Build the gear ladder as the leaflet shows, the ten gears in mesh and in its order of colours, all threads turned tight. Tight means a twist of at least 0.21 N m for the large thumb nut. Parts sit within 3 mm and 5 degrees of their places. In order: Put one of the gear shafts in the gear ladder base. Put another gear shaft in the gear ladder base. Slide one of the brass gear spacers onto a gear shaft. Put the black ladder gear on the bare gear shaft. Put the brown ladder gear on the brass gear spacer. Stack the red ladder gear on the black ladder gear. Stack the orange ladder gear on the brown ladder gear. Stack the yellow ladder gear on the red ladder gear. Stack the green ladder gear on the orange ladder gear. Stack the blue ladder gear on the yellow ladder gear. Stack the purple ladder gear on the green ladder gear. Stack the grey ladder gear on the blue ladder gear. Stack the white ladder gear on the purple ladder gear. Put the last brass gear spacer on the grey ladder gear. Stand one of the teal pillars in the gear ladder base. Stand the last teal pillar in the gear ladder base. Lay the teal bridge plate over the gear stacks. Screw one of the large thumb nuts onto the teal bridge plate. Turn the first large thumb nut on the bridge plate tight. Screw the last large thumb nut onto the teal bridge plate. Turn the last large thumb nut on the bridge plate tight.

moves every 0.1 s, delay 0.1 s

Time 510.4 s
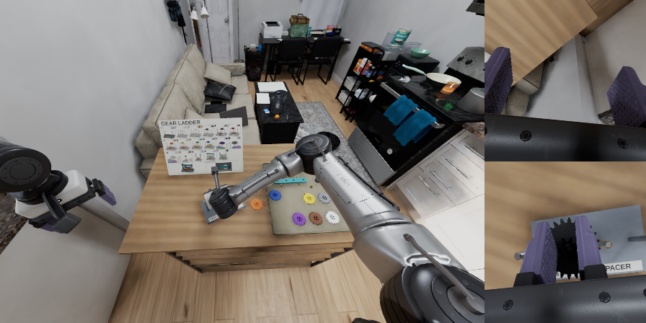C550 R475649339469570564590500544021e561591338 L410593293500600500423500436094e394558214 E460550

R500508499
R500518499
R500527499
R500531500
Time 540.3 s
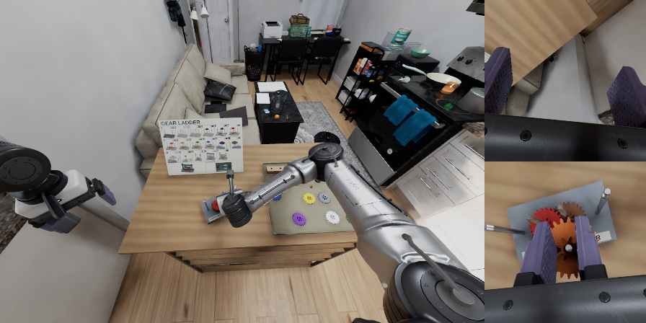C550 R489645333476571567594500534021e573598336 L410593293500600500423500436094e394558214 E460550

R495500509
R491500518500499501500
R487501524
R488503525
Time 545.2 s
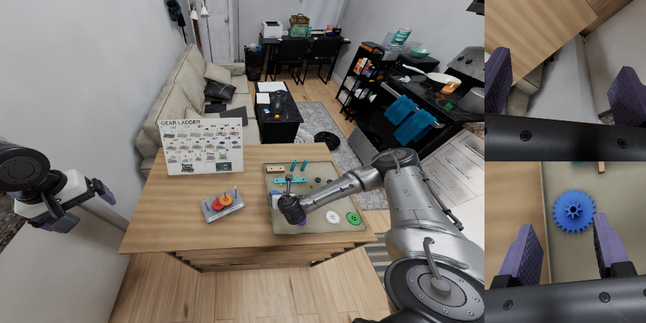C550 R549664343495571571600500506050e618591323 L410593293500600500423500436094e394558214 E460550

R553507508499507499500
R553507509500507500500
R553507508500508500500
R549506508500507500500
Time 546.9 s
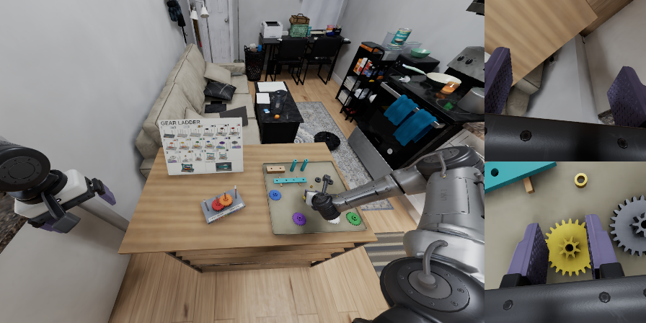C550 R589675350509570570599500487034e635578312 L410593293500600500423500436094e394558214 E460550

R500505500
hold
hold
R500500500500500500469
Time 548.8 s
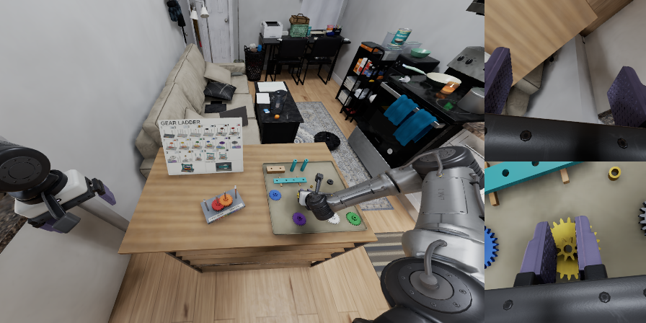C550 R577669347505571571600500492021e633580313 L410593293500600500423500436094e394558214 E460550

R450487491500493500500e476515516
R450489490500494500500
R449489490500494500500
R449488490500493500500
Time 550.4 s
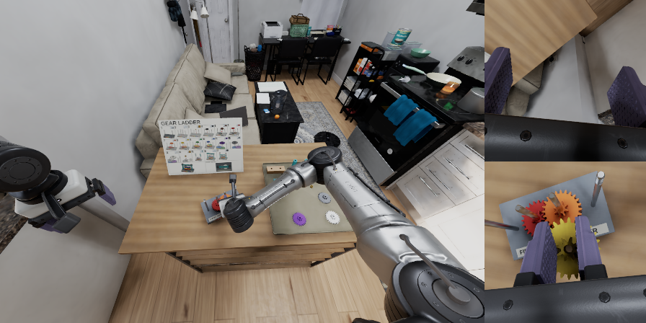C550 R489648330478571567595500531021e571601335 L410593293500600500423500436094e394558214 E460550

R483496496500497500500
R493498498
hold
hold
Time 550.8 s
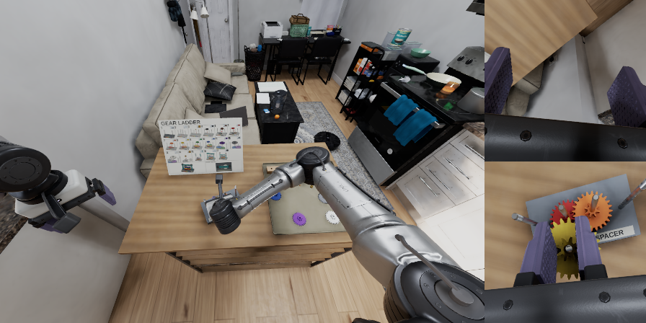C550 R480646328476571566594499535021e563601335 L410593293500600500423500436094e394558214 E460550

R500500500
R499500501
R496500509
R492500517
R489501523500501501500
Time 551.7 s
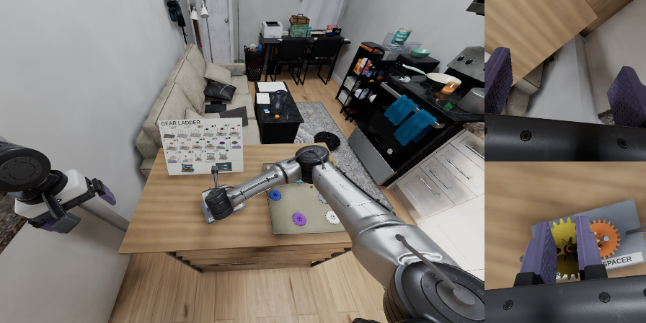C550 R475647339476570567594500534021e562600335 L410593293500600500423500436094e394558214 E460550

R500506500
hold
hold
hold
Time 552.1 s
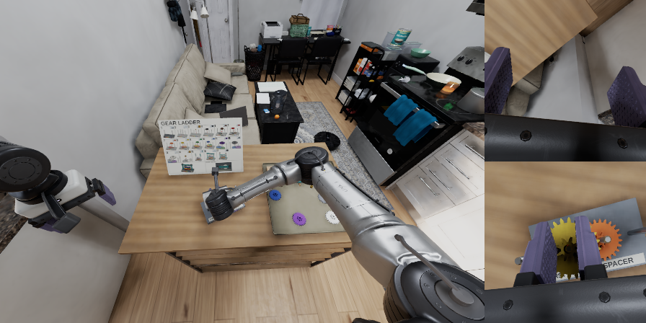C550 R475649339476570567594500534021e562601335 L410593293500600500423500436094e394558214 E460550

R500508499
R500517500
R500525499
R500528500
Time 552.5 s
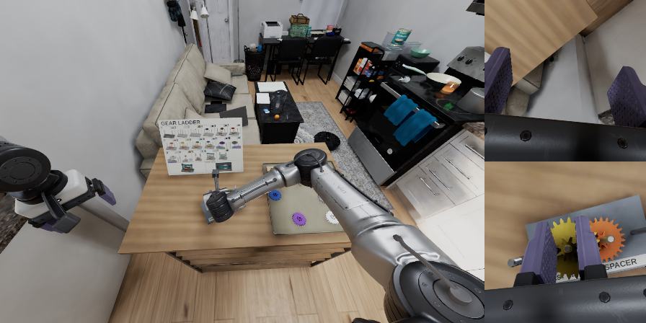C550 R475654339476570567594500534021e562602334 L410593293500600500423500436094e394558214 E460550

R500524500
R501517500
R500511500
R500508500
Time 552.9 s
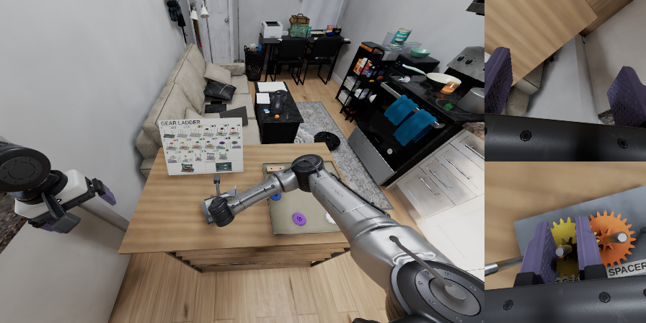C550 R475664339476570567594500534021e561607332 L410593293500600500423500436094e394558214 E460550

hold
R500501500
hold
hold
R500500500499500499510
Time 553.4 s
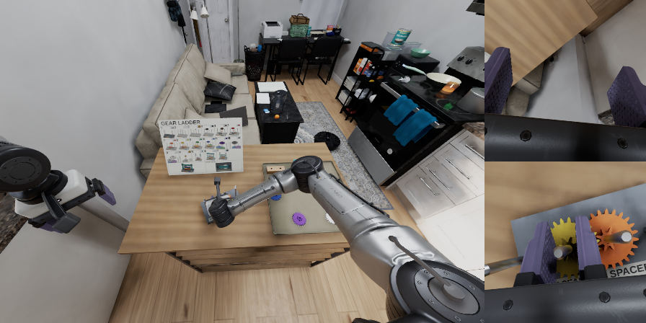C550 R475665339475570567594500534021e561608332 L410593293500600500423500436094e394558214 E460550

hold
R499499500500500500500
hold
R502496496
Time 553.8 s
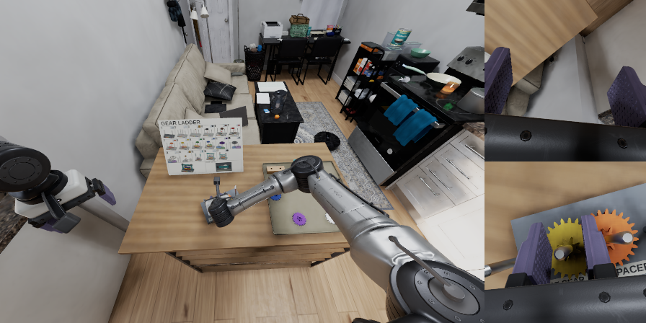C550 R475665339476571566594500534031e561608332 L410593293500600500423500436094e394558214 E460550

R505490491
R508483486e504492504
R510479482
R517482483500501500500
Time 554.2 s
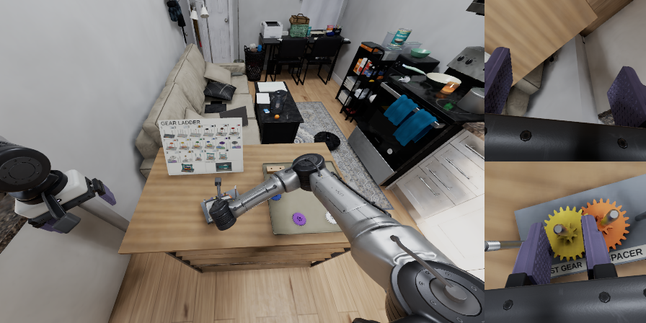C550 R477660334476571566594500534031e562606333 L410593293500600500423500436094e394558214 E460550

R529489487500504500500
R541496492500507500511
R550502497500509500500
R554505498500510500500
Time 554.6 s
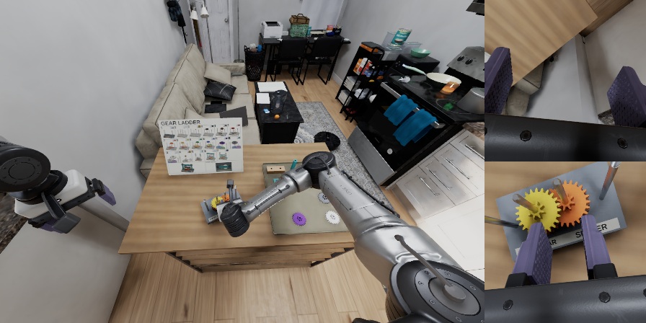C550 R492656329480571568596500528031e570605333 L410593293500600500423500436094e394558214 E460550

R555506498500510499500
R556506499500510499500
R556506499500510500500
R555505499500510500500
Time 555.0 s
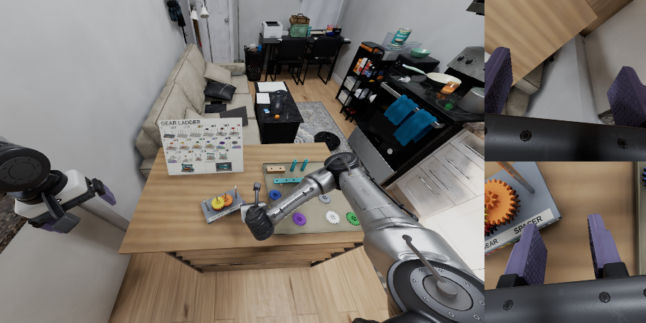C550 R516658328491571570599500513042e589604331 L410593293500600500423500436094e394558214 E460550

R555505498500510499500
R555506498500510499500
R555506498500510500500e539482488
R555505498500510500500
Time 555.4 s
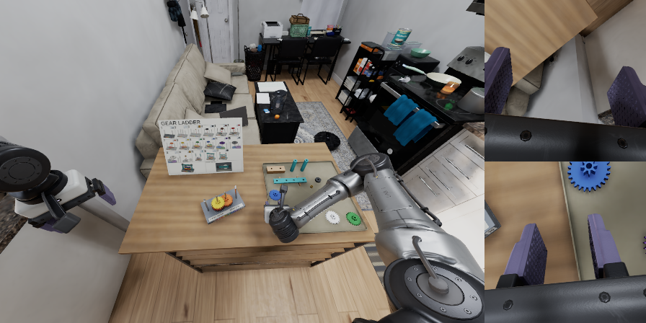C550 R540660327502571570600500498042e607599326 L410593293500600500423500436094e394558214 E460550

R555505499500510500500
R556506498500510500500
R556505498500510499500
R556505498500510499500
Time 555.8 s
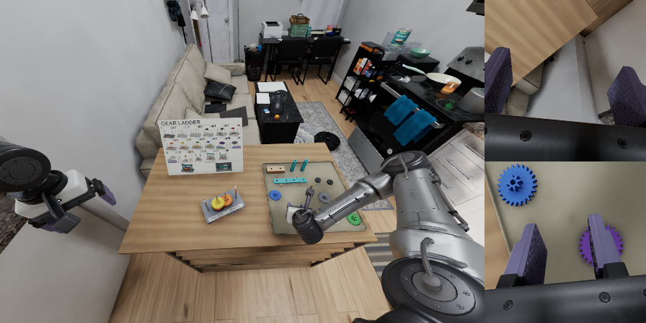C550 R565663326512571569598500483042e624590319 L410593293500600500423500436094e394558214 E460550

R555505498500510500500
R555505498500510500500
R555505498500510500500
R555505498500510500500
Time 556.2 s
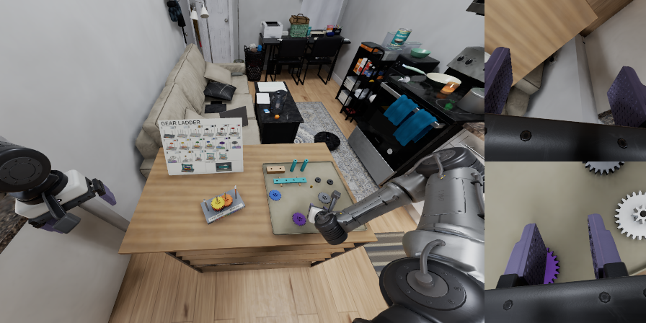C550 R586665325521571567595500470042e636579311 L410593293500600500423500436094e394558214 E460550

R555505498500510500500
R555505497500510500500
R555505497500510499500
R553505498500510499500e509483488
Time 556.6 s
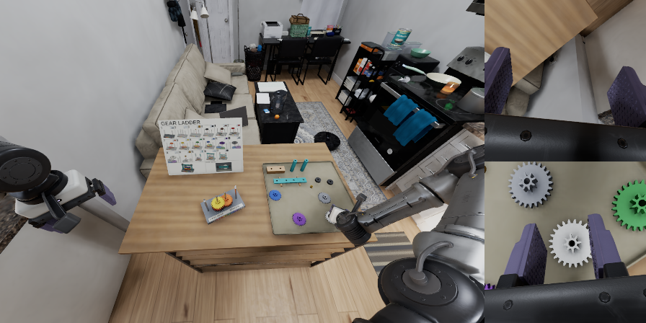C550 R613667324532571563589500454042e642568304 L410593293500600500423500436094e394558214 E460550

R549505498500509500500e508486488
R540504498500507500500
R527502498499505500500
R514501499499503500500
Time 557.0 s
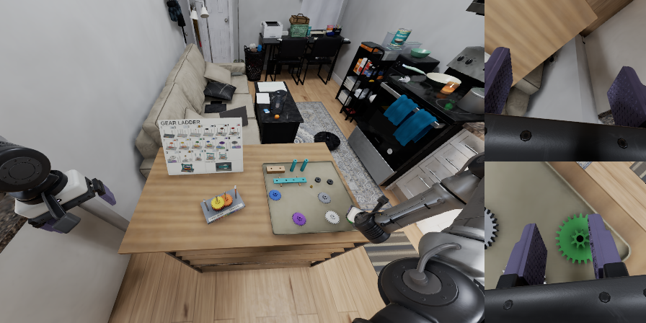C550 R633669323540571558583500444042e645561300 L410593293500600500423500436094e394558214 E460550

R505501500
R501500500
hold
hold
R500505501501500500489
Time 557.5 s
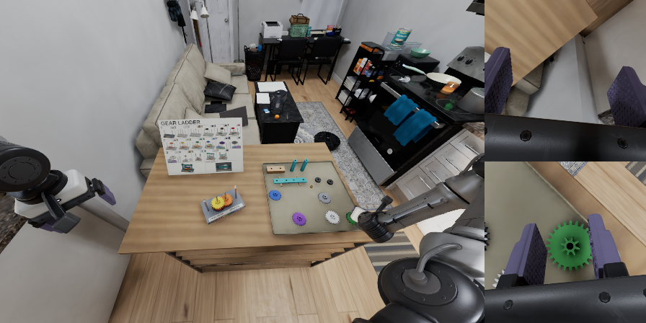C550 R635669323541571557582499442042e646560299 L410593293500600500423500436094e394558214 E460550

R500511501
R499515501
R499515501500501500500
R500512500
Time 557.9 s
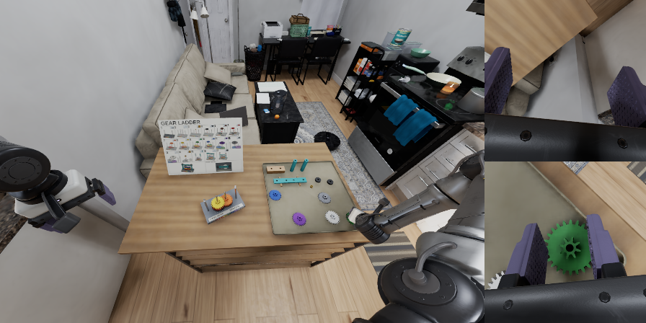C550 R635674323541571558582500442036e645564301 L410593293500600500423500436094e394558214 E460550

R500508500
R500505500
hold
hold
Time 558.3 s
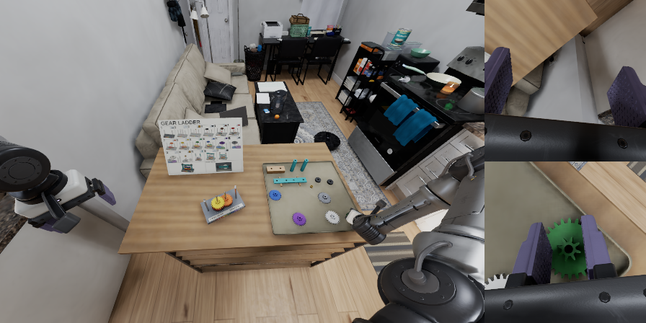C550 R635677323541571558581500442031e643568303 L410593293500600500423500436094e394558214 E460550

R500500500500500500469
hold
hold
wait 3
R500498500
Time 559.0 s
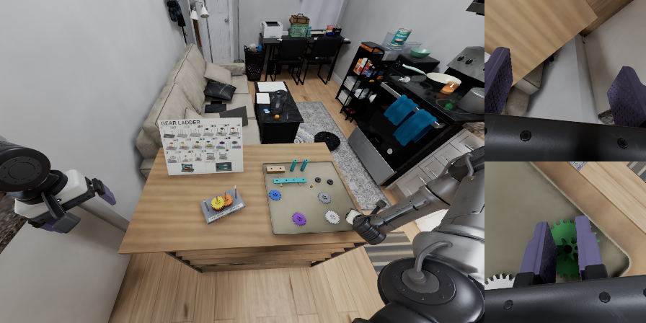C550 R635677323541571558581500442022e643568303 L410593293500600500423500436094e394558214 E460550

R499492500
R494486500500499500500
R479483502500495500500
R462484503500492500500
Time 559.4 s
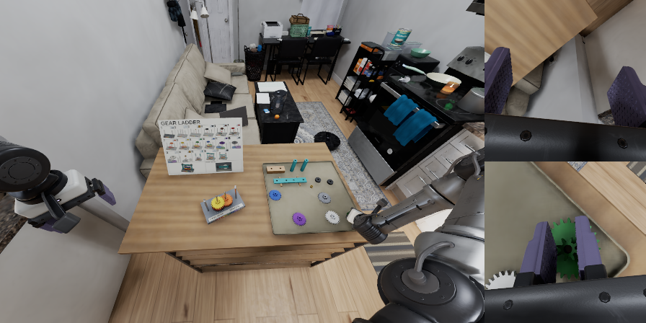C550 R634674323541571558582500442021e644565302 L410593293500600500423500436094e394558214 E460550

R451487503500491500500
R446489504500490500500
R445490504500489500500
R444491504501489500500
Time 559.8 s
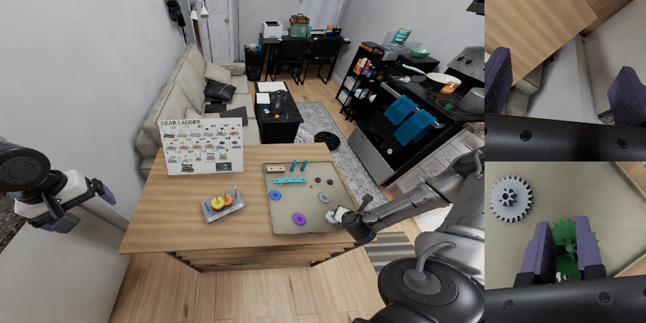C550 R614668325533571562589499453021e643567303 L410593293500600500423500436094e394558214 E460550

R444491504501489500500
R445491504500490500500
R446490504500490500500
R445490503500489500500
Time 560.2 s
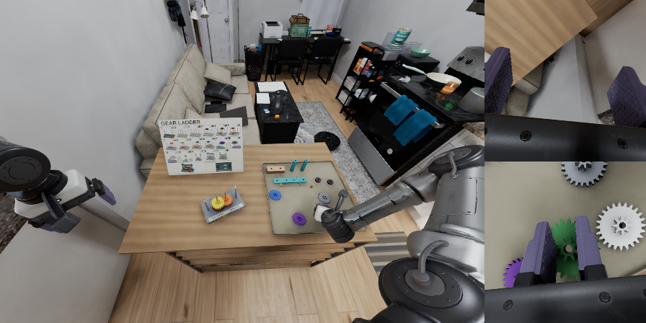C550 R590664327523570567595499468021e638576309 L410593293500600500423500436094e394558214 E460550

R444490503500489501500
R444491504500489501500e472521520
R445490504500489500500
R445490504500489500500
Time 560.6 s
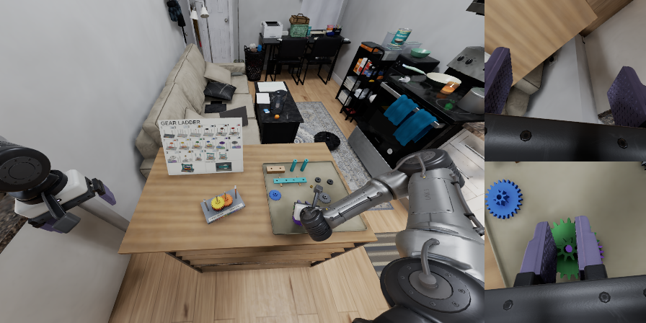C550 R566659328511571570599500484021e628586317 L410593293500600500423500436094e394558214 E460550

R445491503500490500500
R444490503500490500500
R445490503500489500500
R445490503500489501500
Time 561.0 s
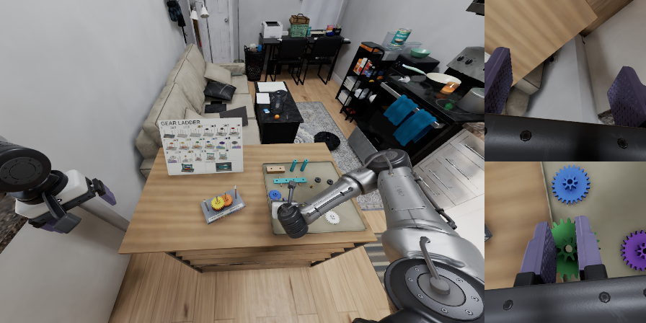C550 R541655330500571571600499500021e613594325 L410593293500600500423500436094e394558214 E460550

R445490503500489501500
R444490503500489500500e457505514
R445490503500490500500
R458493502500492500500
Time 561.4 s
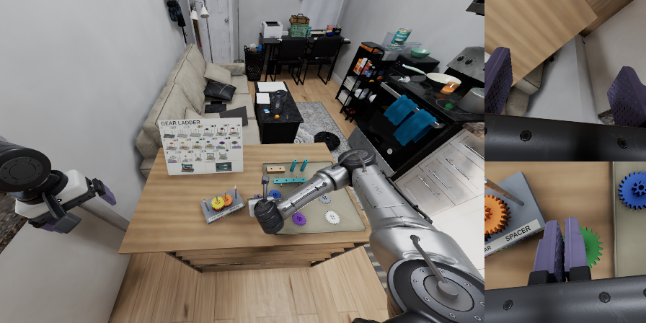C550 R520651331490571570599500515005e595599332 L410593293500600500423500436094e394558214 E460550

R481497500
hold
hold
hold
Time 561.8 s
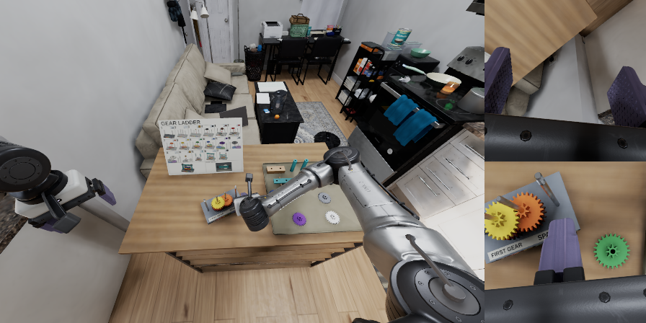C550 R506649332484571569597499524000e586599334 L410593293500600500423500436094e394558214 E460550

R504507500500497500540
R511516499500494500540
R520527499500489500540
R525535498500485500540
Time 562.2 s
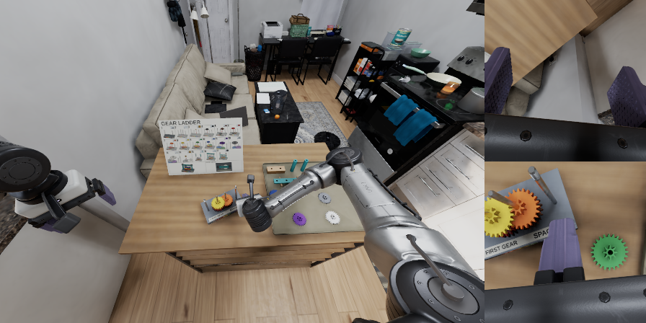C550 R508652332481571568596499528000e589600333 L410593293500600500423500436094e394558214 E460550

R526537498500485501540
R523532498500487501536
R516523498499490500500
R510514499499494500500
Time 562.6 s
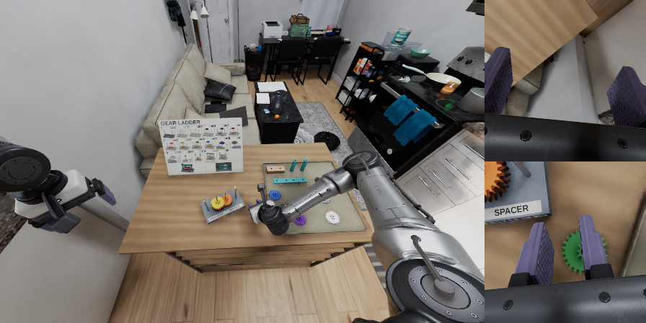C550 R519667331466570563588500547032e603599328 L410593293500600500423500436094e394558214 E460550

R504506500500497500500
hold
hold
R500500500
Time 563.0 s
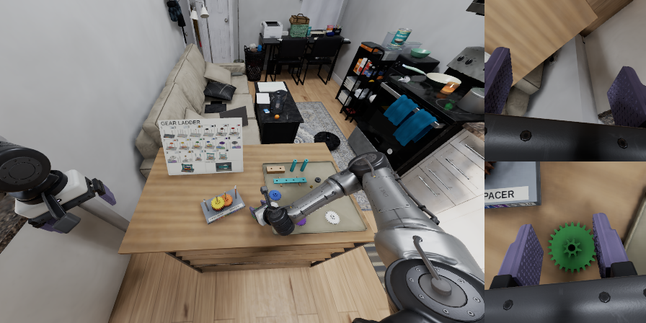C550 R521671331463571560585500553050e606599327 L410593293500600500423500436094e394558214 E460550

R500501500500500500481
R500505500
R500510500500501500500
R500514500
R500514500
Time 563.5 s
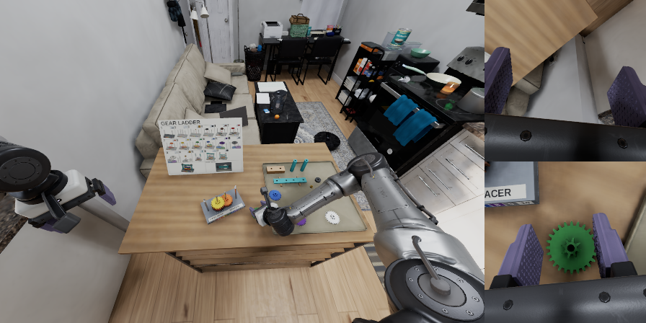C550 R521673331463571560585500552048e605600327 L410593293500600500423500436094e394558214 E460550

R501511500
R501508500
R500504500
hold
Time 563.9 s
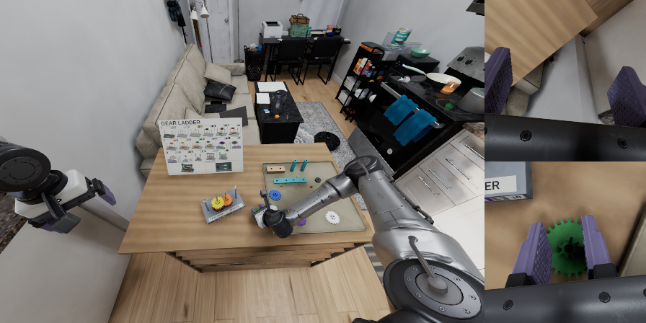C550 R521678331463571560586500552031e604603326 L410593293500600500423500436094e394558214 E460550

hold
R500500500500500500469
hold
hold
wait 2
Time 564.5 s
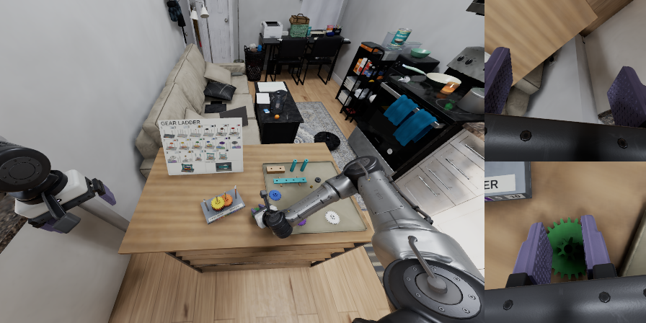C550 R521678331463571561585500552031e604603326 L410593293500600500423500436094e394558214 E460550

hold
R499496500
R499489500
R492479501500501500500
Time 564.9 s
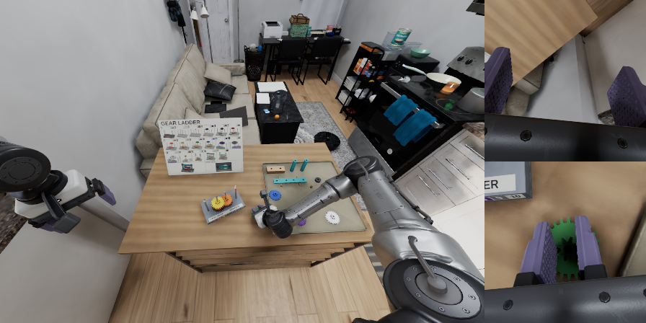C550 R521678331463571560585500552021e604603326 L410593293500600500423500436094e394558214 E460550

R480471502500504500500e486493509
R469467502500506500500e474496512
R463467502500506500500
R463468502500506500500
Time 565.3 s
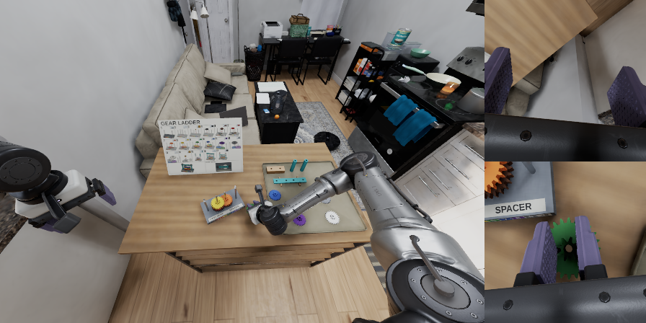C550 R513666331466571562588500548021e599600330 L410593293500600500423500436094e394558214 E460550

R463468502500506500500
R464470502500506500500
R468473502500506500500
R475478501500505500500
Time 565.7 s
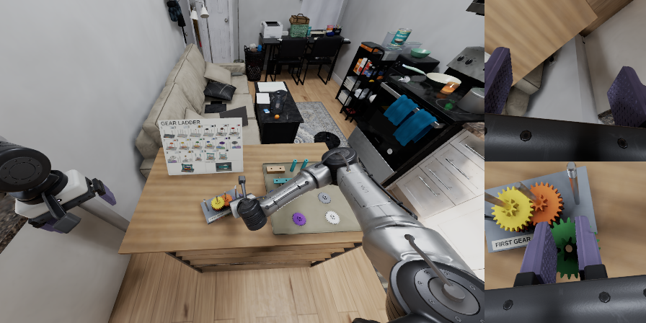C550 R498653332472571565592500539021e583600334 L410593293500600500423500436094e394558214 E460550

R483486501500503500500
R491493501
hold
R500499500
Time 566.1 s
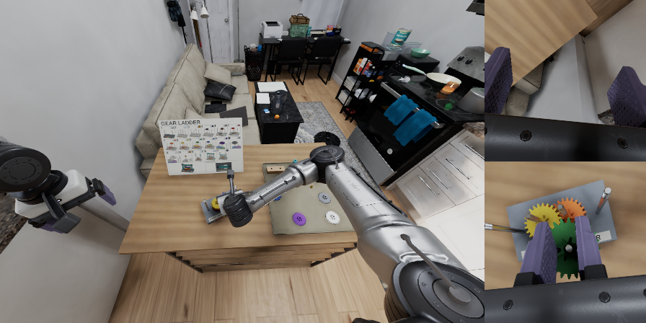C550 R489646333476571566594500535021e574599335 L410593293500600500423500436094e394558214 E460550

hold
hold
R496500509
R492500518
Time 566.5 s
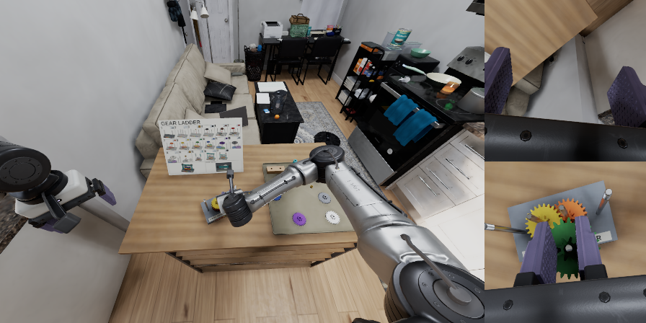C550 R489646333475571566594500535021e574599335 L410593293500600500423500436094e394558214 E460550

R488501523
R488503523
R492505516
R497507507
